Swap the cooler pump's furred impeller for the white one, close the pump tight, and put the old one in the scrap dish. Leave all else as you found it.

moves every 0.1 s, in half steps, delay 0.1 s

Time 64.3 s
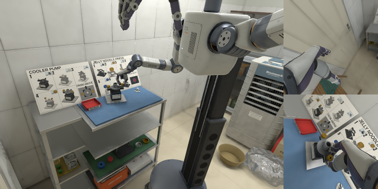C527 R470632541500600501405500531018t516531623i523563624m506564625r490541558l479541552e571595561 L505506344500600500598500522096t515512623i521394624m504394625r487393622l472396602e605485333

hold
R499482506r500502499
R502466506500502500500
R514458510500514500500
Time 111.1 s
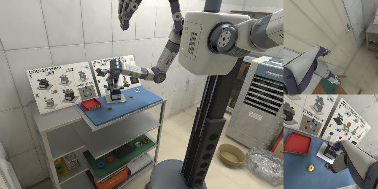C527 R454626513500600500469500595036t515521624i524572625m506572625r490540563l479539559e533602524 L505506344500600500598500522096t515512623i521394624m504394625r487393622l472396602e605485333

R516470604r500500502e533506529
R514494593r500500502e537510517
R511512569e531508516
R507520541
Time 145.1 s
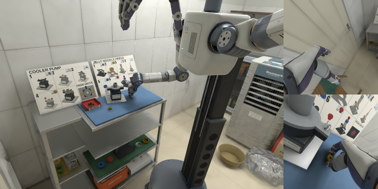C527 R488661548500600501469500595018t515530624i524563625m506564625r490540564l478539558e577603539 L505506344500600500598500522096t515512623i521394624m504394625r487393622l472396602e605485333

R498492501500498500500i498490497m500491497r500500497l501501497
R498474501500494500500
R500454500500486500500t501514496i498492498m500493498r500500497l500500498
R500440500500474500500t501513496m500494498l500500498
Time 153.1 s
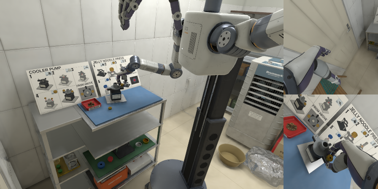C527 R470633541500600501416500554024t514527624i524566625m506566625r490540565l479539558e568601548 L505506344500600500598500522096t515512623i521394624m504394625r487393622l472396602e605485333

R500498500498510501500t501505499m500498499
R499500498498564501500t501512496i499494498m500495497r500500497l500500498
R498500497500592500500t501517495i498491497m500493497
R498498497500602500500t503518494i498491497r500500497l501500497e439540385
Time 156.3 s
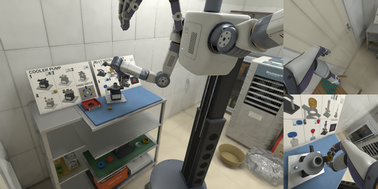C527 R469632540501600500541500591018t513531624i524564625m506563624r490540557l479541552e540604509 L505506344500600500598500522096t515512623i521394624m504394625r487393622l472396602e605485333

Rt505515495r500502499
Rt504514496i499492498m500494498
R499500503501496502500t503510497i499495498m500496498r500501500
R499500503501468502500t501504499i500498499m500499499r500499500e531512537
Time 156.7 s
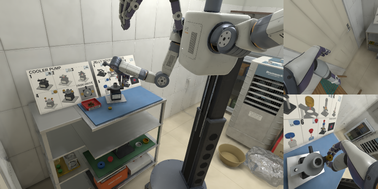C527 R470632540501600500543500590018t515531624i524564625m506563624r490542556l478541551e538603507 L505506344500600500598500522096t515512623i521394624m504394625r487393622l472396602e605485333

R499502503500438500500t499499500i500501500m500501500
R500502504500412500500t499497500i500503500m500503500r500499500e576518575
R500500504500402500500t499497500m500503500
R502500503500396500500e586500613
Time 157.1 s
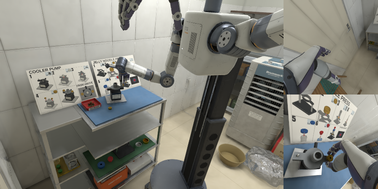C527 R469632541500600500498500600023t515528624i524566625m506566624r490541557l478541551e548606516 L505506344500600500598500522096t515512623i521394624m504394625r487393622l472396602e605485333

R503500501500396500500e579486635
R503500501500398500500
R503500501498398501500t501504500i500496500m501497501r500499510l501498508e564460627
R501500502498402501500
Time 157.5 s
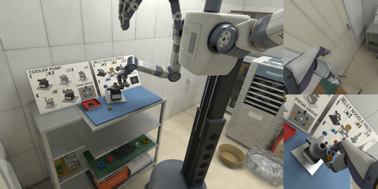C527 R470632541501600501433500574026t514527624i524568625m506567624r490541557l478541552e563604540 L505506344500600500598500522096t515512623i521394624m504394625r487393622l472396602e605485333

R501500502498416501500t501501500i500499500m500500501
R501500502498478501500t500506498i500499499m500499499r500501501
R500500500498542501500t501513496i499495498m500496497r500500497l500500498
R498500497498582501500t502520494i499491498m500492497e466546398
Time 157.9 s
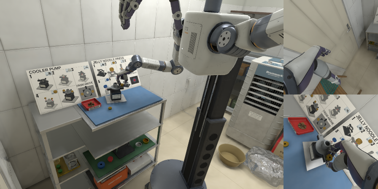C527 R470633541500600500411500546020t515530624i524566625m506565625r490540566l479539559e571597557 L505506345500600500598500522096t515512623i521394624m504394625r487393622l472396602e605485333

R496498498500598500500t503518495r500500497l501500497
R497498499502602499500i499491498r500500497l501501498e428530406
R496500500502604499500i498491497r500500497l501501498e418518424
R497500502502604499500t505517495i498490497r500500497l500500498
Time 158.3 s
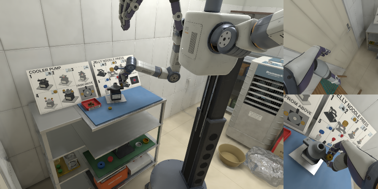C527 R470633541500600500458500591017t513532624i524565625m506563624r490540562l479540556e562605537 L505506344500600500598500522096t515512623i521394624m504394625r487393622l472396602e605485333

R497498502500606500500t505517495r500500497l500500498
R495498503500600500500e415494388
R495498503502586499500t504513496i499494498m500497498l500500499e424484380
R497500502502524499500t502505499i500499500m500499500r500500501e476492447
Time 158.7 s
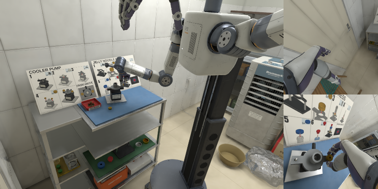C527 R470633540500600499527501596017t513531624i524564625m506562624r490540559l479540553e545606518 L505506344500600500598500522096t515512623i521394624m504394625r487393622l472396602e605485333

R499500503502460499500t501499500i500502500m500501500l500500501
R500500504503418501500t500496500i500502500m500502500
R500500504501402502500i500503500e582512581
R499500503500398500500i500501500m500502500e583502616
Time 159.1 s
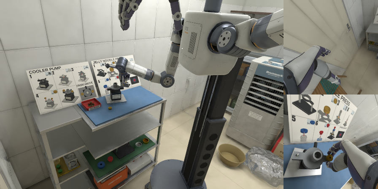C527 R470632541500600500498500600023t513528624i524567625m506565624r490540560l478540554e548606515 L505506344500600500598500522096t515512623i521394624m504394625r487393622l472396602e605485333

R501500502500398500500i500499500m500501500e575486637
R501500502500396500500
R503500501500398500500t502503501i500496501m500497501r500500506l500499505e564458627
R501500502498400501500t503504500i500499500m500499500
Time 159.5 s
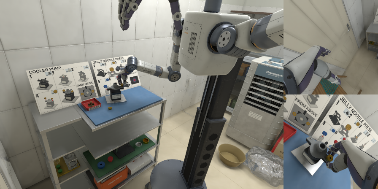C527 R470633541500600501433500574024t513527624i524567625m506566624r490540560l478540554e564604540 L505506344500600500598500522096t515512623i521394624m504394625r487393622l472396602e605485333

R501500502498416501500t503512498i499495499m500496499r500501502l501500502
R501500502498478501500t502518494i498492497m500492497r500500497l501501497
R501500502498542501500t501518494i499491497l501501497
R497500499500584500500t500518494i499489497m499491497r500500497l500500498e466550398
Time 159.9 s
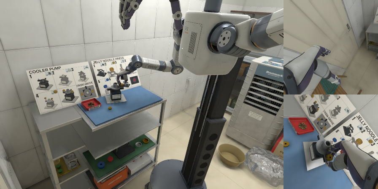C527 R470633541500600500411500545018t516531624i524565625m506564624r491540563l479540556e571596557 L505506344500600500598500522096t515512623i521394624m504394625r487393622l472396602e605485333

R497498499500598500500t500518494i499490497r500500497l500500498
R498498501500602500500l500500498e431530406
R499500503500604500500m500492497r500500497l500501498e420516423
R499500503502602499500t501516495i498492498l500501498
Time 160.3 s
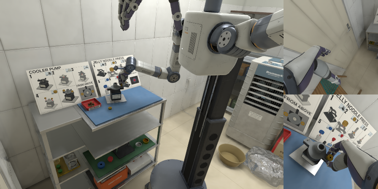C527 R470633540500600500459500591017t514531624i524564625m506563625r491540559l479540554e562605537 L505506344500600500598500522096t515512623i521394624m504394625r487393622l472396602e605485333

R499498503501604497500t501515495i498493498m500494497r499501498l500501498
R498498504501600497500t501515496i499494499m500495498l500501498e416494390
R499498503502582499500t501511497i499496499m500496499r500501499e428486382
R501498502502522499500t501504499i500499500m500499500r501500500l500500501e481494448
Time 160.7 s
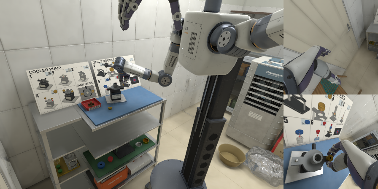C527 R469633541500600500528500596018t513530624i524563625m506563624r490541557l478542551e545606518 L504506344500600500598500522096t515512623i521394624m504394625r487393622l472396602e605485333

R501500502502458499500t501499500i500502500m500501500r501499501
R502500503500416500500t501497500i500503500m500502500r500499501e573516567
R504500502500402500500t500498500i500504500m500503500
R503500501500396500500i500502500e588502612
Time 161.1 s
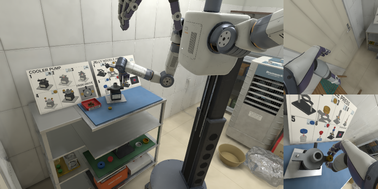C527 R470632541500600500500500600024t515527624i524566625m506565625r491540558l478541553e548606516 L505506344500600500598500522096t515512623i521394624m504394625r487393622l472396602e605485333

R502500499500394500500e581486636
R501500497498394501500
R502500499498394501500t501501500i500496500m501497500r499500508l501498507e566458631
R502500499498400501500t501506499i499498500m500498500
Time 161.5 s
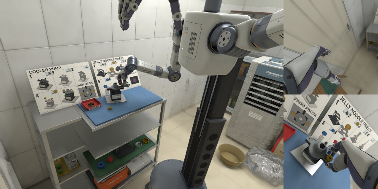C527 R470633541500600501433499575025t514526624i524567625m506567625r491540558l478541553e564604540 L505506344500600500598500522096t515512623i521394624m504394625r487393622l472396602e605485333

R502500499498414501500t502513497i499495499m500495499r500501504l501499503
R501500497498474501500t502520494i499492497m500493497r500501498l500500498
R499500498498538501500t501519494i499491497m500493497
R498500497498582501500i499489497m500494498r500500497l500500498e465548399
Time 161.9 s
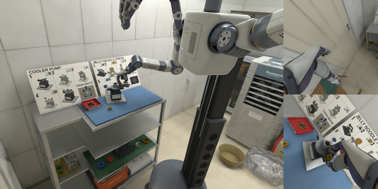C527 R470633541500600501411499546018t515531624i524565625m506562624r490540563l479540557e571596557 L505506344500600500598500522096t515512623i521394624m504394625r487393622l472396602e605485333

R498498497500596500500i498490497r500500497l501501498
R496500498500602500500t504518494l501501498e429532403
R497500499500604500500r500501497l500501498e418516419
R497498499500604500500
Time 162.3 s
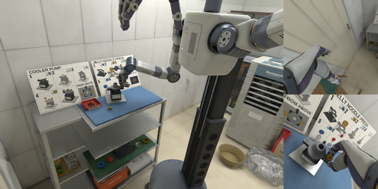C527 R470633541500600500459500591017t513531624i524564625m506562624r490540560l479540554e562605537 L505506344500600500598500522096t515512623i521394624m504394625r487393622l472396602e605485333

R496498500500602500500t505518495r500501497l500500498
R494498502500598500500e414494391
R495498503502590499500t506518495i499492498m500496498r500501498l500501498e420484373
R497500499501556497500t506517495i499494498m500497498e446482407
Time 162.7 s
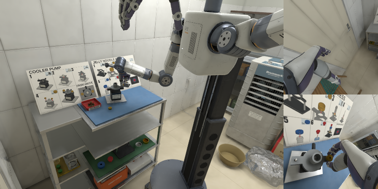C527 R470633541500600500527500596017t512530624i523563625m506561624r490541557l479541552e546606518 L505506344500600500598500522096t515512623i521394624m504394625r487393622l472396602e605485333

Rt507514496i499495499m500498499r499501499
R498500504t505510497i499495499m500498499r499501499
Ri499493498m500497499
Rt504511497
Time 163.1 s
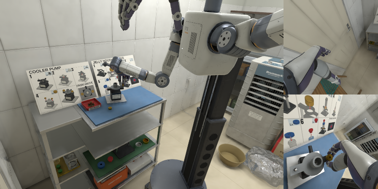C527 R470633540501600500543500590018t514531624i523565625m506563624r490542556l478542551e539603506 L505506344500600500598500522096t515512623i521394624m504394625r487393622l472396602e605485333

R498500504501484502500t502506499i500497499m500499500e516508525
R498500504501452502500t500501500i500501500m500501500e543516553
R498500504500422500500t500498500i500503500m500503500
R498500504500404500500t500497500i500504500m500504500
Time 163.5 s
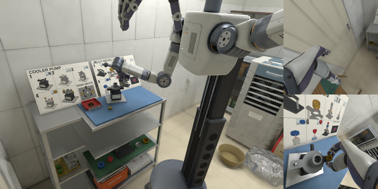C527 R470633540501600501524499597020t514529624i524566625m506563624r490543556l478542551e542605511 L505506344500600500598500522096t515512623i521394624m504394625r487393622l472396602e605485333

R499500503500398500500e586506590
R501500502500396500500i500501500m500501500e584492632
R502500499498394501500e577478643
R502502499498394501500
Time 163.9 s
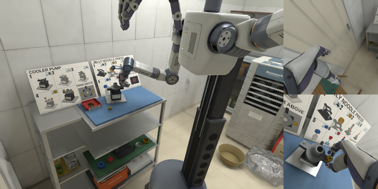C527 R470632541501600501455499589027t514526624i524569625m506566624r490543556l478542551e558606530 L505506344500600500598500522096t515512623i521394624m504394625r487393622l472396602e605485333

R502500499498398501500t501501500i500496500m500497501r500498510l501497509
R502500499498404501500e543440624
R502498499i500496500
R502500499498510501500t501506499i500499500l500500501
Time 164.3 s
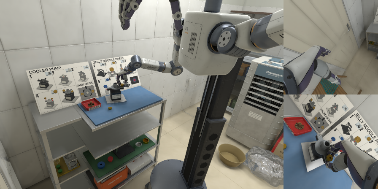C527 R470633541500600501409499542023t515527624i524565625m506564625r490540564l479539559e570598555 L505506344500600500598500522096t515512623i521394624m504394625r487393622l472396602e605485333

R501500497497564499500t501513497i499496499m500496498r500500498l500501498
R500500496500592500500t501516496i499494498m500495497r500500497l501500497
R498500497500600500500t502516495i499492497m500494497l501501497e440540387
R496500498500602500500t504517495i499491497r500500497e423524416
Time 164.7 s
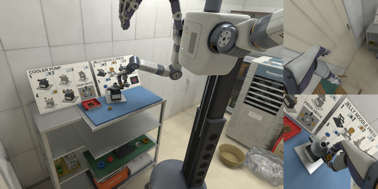C527 R470633541500600500436500577017t513531624i524565625m506562624r490541563l479539557e567602545 L505506344500600500598500522096t515512623i521394624m504394625r487393622l472396602e605485333

R494500499502602499500t506517495m500494498l501500498e415512426
R496498500502604499500r500500497l500500498
R494498502500604500500l500500498
R494498502500596500500t507517495m499496498r500501497l500500498e415488374
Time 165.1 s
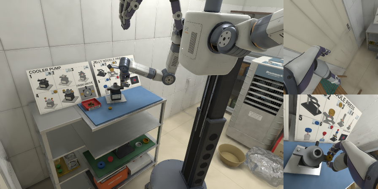C527 R470633541500600500503500600017t512531624i524564625m506561624r490541560l479540555e551606527 L505506344500600500598500522096t515512623i521394624m504394625r487393622l472396602e605485333

R494498502502556499500t504509498i499496499m500498499r500500499l500500499
R497500499502490499500t501500500i500501500m501500500r500500501l500500501
R498500504502434499500t500497500i500501500m501501500
R498500504500406500500t500496500i500502500m500502500e578514571
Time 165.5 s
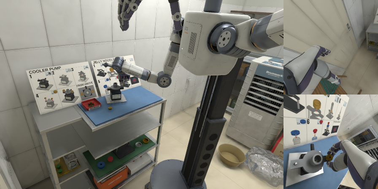C527 R470633540501600500524500597019t512530624i524566625m507563624r490541559l478540554e543605512 L504506344500600500598500522096t515512623i521394624m504394625r487393622l472396602e605485333

R498500504501398502500
R500500500501396502500i500500499e581492628
R502500499500396500500i500499500e574476643
R503500501499394498500i500499500
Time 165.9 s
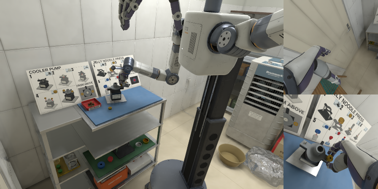C527 R469633541500600501455499589024t512527624i524566624m506565624r490541560l478540555e558606529 L505506344500600500598500522096t515512623i521394624m504394625r487393622l472396602e605485333

R503500501497398499500t503503501i500498501m500499501r500500506l501499505
R503500501498404501500t504503500i499501500m500500501e545442623
Rt504510498i499497499m500497499r500500503l500500502
R500500500498510501500t503516495i499493498m500493497r500500497l500500498
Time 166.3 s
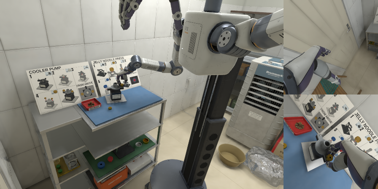C527 R470633541500600501409500541022t515529624i524567625m506565625r490541565l479539559e570598555 L505506344500600500598500522096t515512623i521394624m504394625r487393622l472396602e605485333

R499500498498564501500t501517494i499491497m500492496r500500497l501500497
R498498497500592500500t501517494i499490497m499492497r500500497l501501497
R496498498500602500500i498491498r500500497e439542385
R497498499500604500500l500500498e424524418
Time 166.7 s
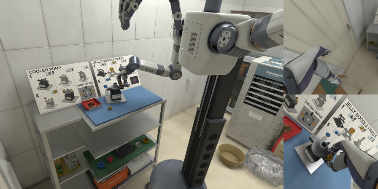C527 R470633541500600500436500577018t514532623i524565625m506563624r490540562l479540556e567603544 L505506344500600500598500522096t515512623i521394624m504394625r487393622l472396602e605485333

R498498501500604500500t503517495r500500497l500500498e416512428
R497498502502604499500
R497498502502602499500t504517495r500501497l500501498e413498401
R497498502502598499500e417488373
